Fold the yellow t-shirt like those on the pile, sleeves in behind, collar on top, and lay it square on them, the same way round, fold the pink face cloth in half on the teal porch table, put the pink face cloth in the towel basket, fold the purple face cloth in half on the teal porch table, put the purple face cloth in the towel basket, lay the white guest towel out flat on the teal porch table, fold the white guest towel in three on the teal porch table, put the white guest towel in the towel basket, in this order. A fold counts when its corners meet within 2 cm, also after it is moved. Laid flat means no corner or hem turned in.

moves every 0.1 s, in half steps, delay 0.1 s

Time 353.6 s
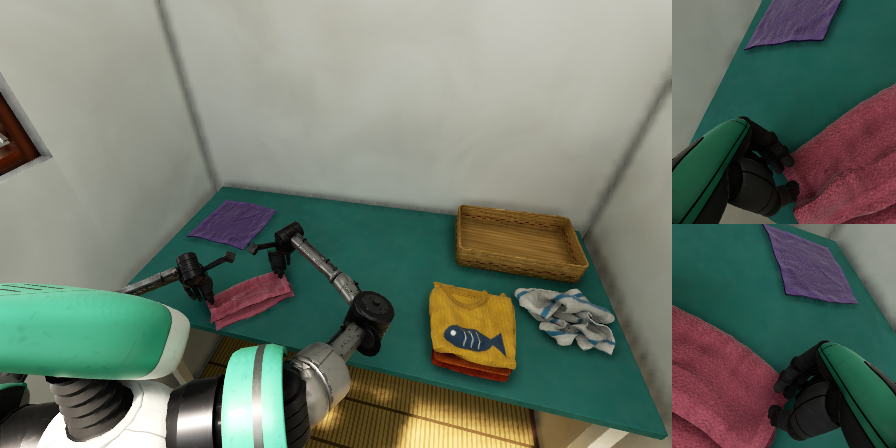C538 R451700440499599483452515587014t515531624i521560625m504560625r488560622l472562610e516656361 L402701413508599487552485416013t515468624i521440626m504440625r487440622l472437609e339651351

R502518500498500498500t501512497i500494498m500497499 L502518498t501492498i500504498m500502499
R500514498t500502500i500499500m500499500 L502514498t500499500i500501500m500501500
R498510498t501509497i500495499m500497499r500494500l500494500 L500512500t500496499i500503499
R500508500t499496501i500503501m500501501r500499500l500499500 L498508500t501491497i500506499m500503499r500503500l500501500
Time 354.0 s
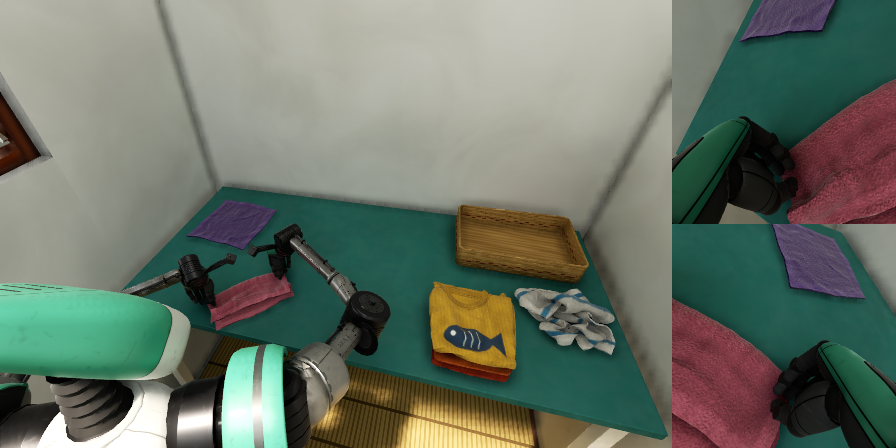C538 R451703440500598482452515586005t516538623i521557625m504559625r487559622l472561610e516657361 L402703413508599487553484417009t515465624i521442625m504440625r487440622l473438609e340653351

R500504500r500501500l501501500 Lt500501501i500499500m500501500r500500499l499500500
L500500500t500499500i499500500m500501500r500505499l500504500
Rt500498501 Lt499506502i500496501m500499501r500499500l500499500
Lm500499500r500498500
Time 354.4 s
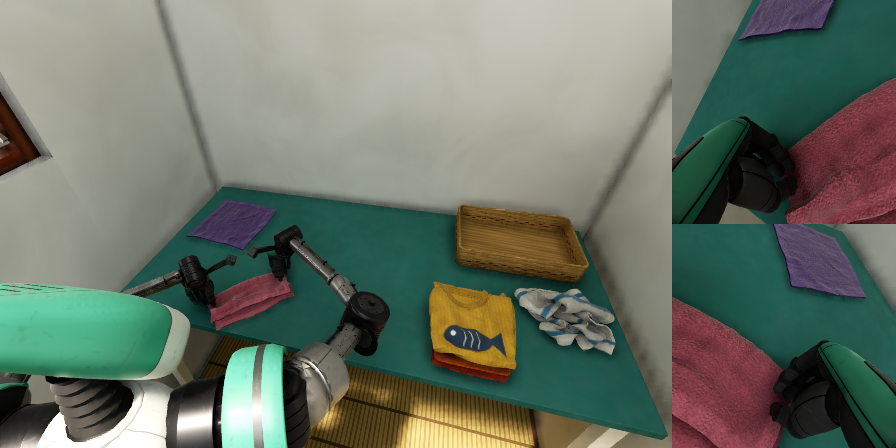C538 R451703440500598482452515586010t515534624i521559625m504559625r487559622l473562610e516657361 L402704413508599487553484417005t515463623i521443625m504442625r487443621l473441609e340653351

R500500500 L500500498
R500502500 L500502498
R500504498
R500504498 L500504500i500499500
